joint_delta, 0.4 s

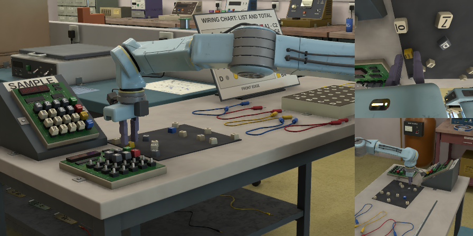R joints 33 80 -72 53 42 99 150, 456 -563 887, 1 0 -100, -99 -11 -1, 24. Torso joints 542. Camera 1334 548 1259, -66 -71 -23, -73 68 -2

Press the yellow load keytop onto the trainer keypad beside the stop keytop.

R499503500500503497504476
